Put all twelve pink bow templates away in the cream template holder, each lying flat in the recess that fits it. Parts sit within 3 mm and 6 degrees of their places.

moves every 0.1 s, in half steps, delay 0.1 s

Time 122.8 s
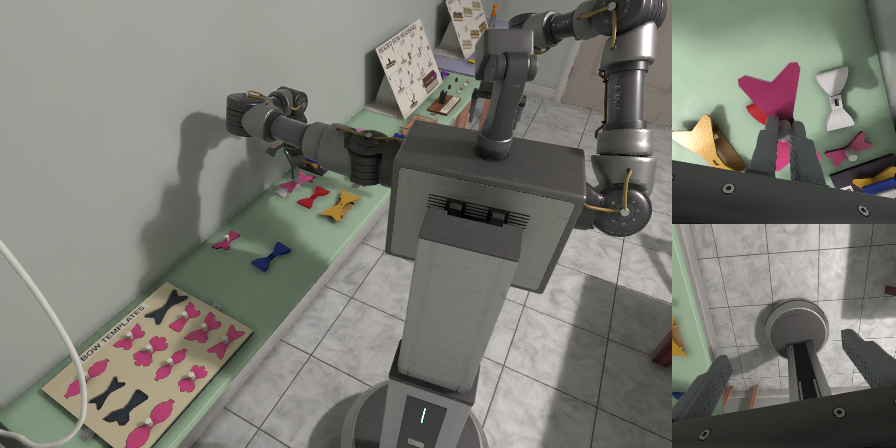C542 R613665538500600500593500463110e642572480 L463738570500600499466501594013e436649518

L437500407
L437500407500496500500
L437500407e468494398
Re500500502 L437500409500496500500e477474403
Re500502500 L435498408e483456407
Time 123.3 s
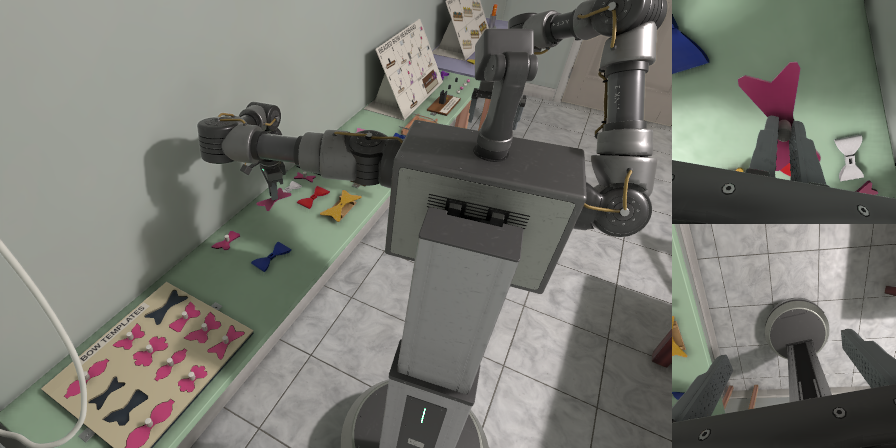C542 R613665538500600500593500463110e642571480 L446738546500600500464500593013e426649491

L437496407500496502500e491458410
L437496407500496500500
L437498409500496500500
L437500409500496500500
L435500408500496500500
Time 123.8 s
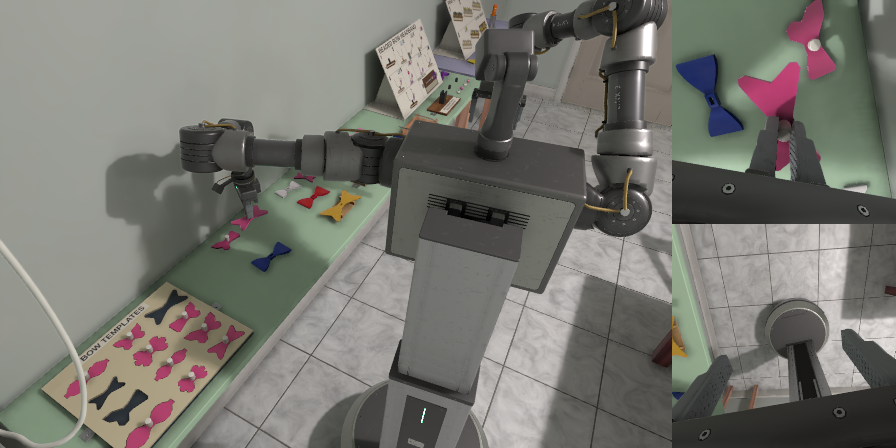C542 R613665538500600500593500463110e642572480 L428738523499600499461500592013e424640467

L435500408500496500500e511488417
L437498407500496500500e514494423
L439500409500496500500
L435500406500496502500
L437498407500496502500
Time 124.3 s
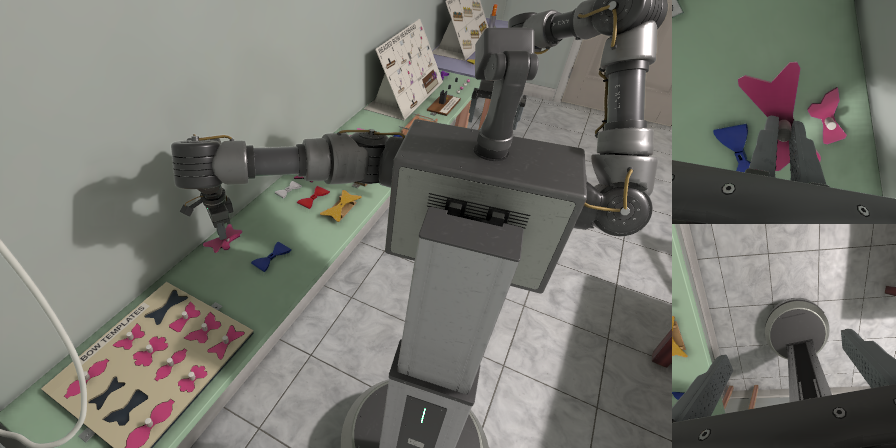C542 R613665538500600500593500463110e642571480 L411738499500600500457500590013e428637447

L437498409500496500500
L437498409500496500500e514498463
L435498408
L437500409500496502500
L437504407
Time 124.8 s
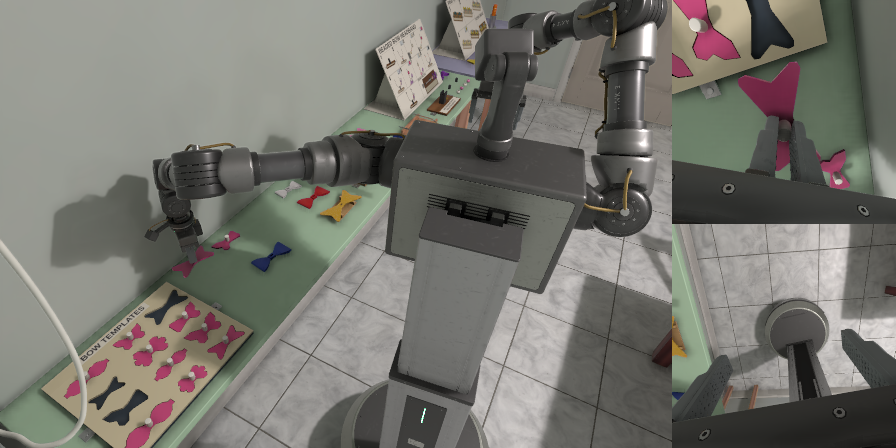C542 R613665538500600500593500463110e642572480 L393738475499600500455500589013e431635438

L439510411498496500500
L446524423
L457538440500498502500
L474544463500498502500e496550502
L489538487e496542500
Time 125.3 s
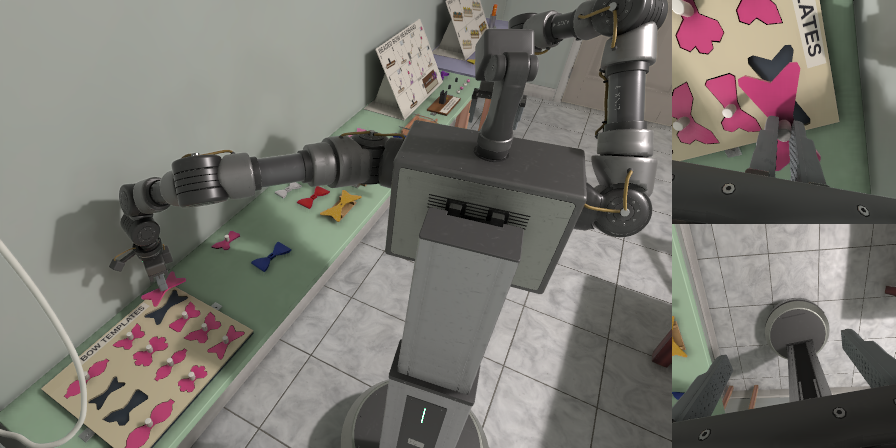C542 R613665538500600500593500463110e642572480 L380743456500600500452500588013e431640438

L498522498
L502508500
hold
L502498500
hold
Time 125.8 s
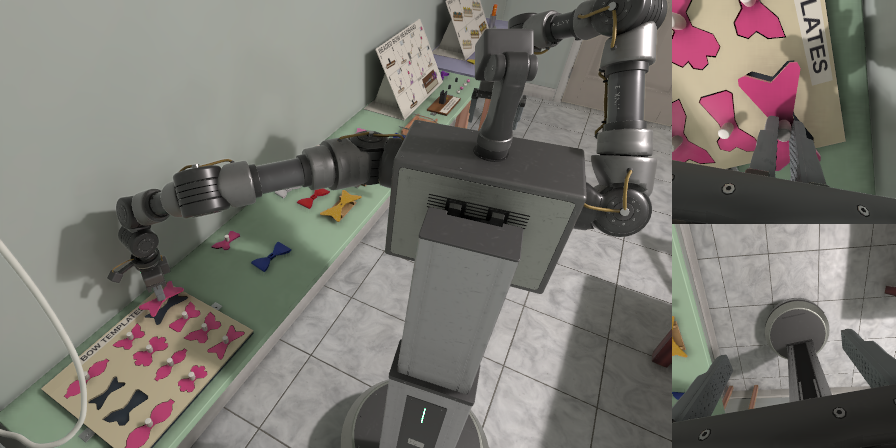C542 R613665538500600500593500463110e642572480 L378748454499600500452500588013e430646438

hold
hold
hold
hold
L504522500
L504542502
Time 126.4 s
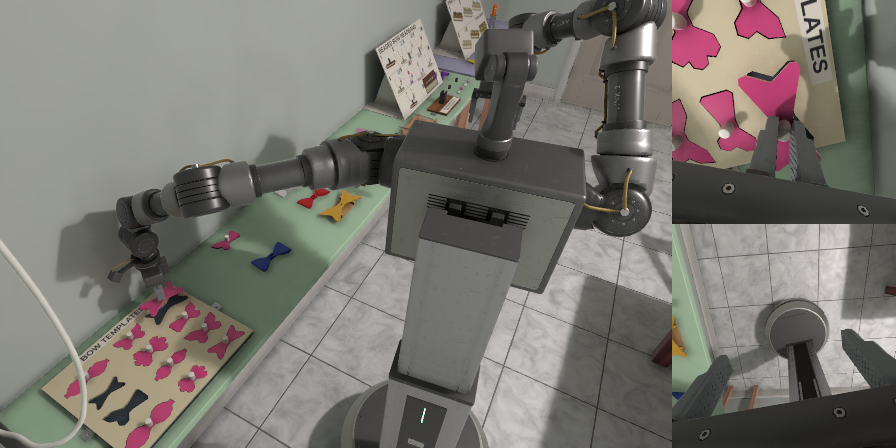C542 R613665538500600500593500463110e642572480 L378748454499600500452500588013e430647438

L502542502
L500528502
L500518500
L502512500
L502508500
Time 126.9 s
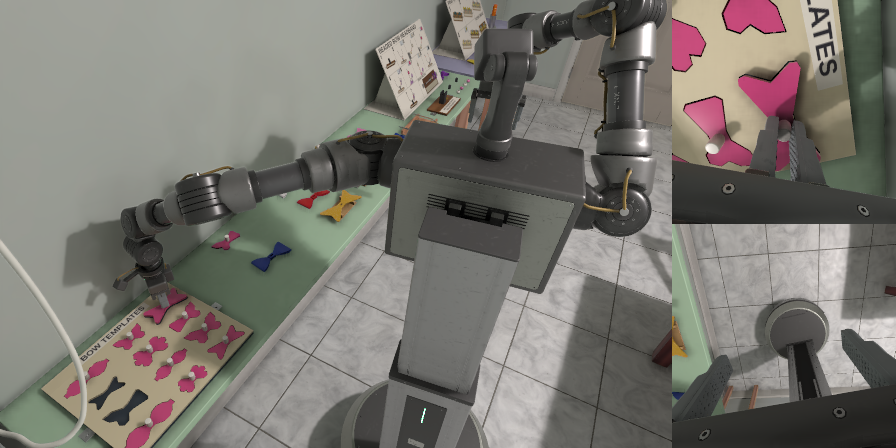C542 R612665538500600500593500463110e642572480 L379757455499600500452500588013e430652440

L502508500
L500506500
hold
hold
hold
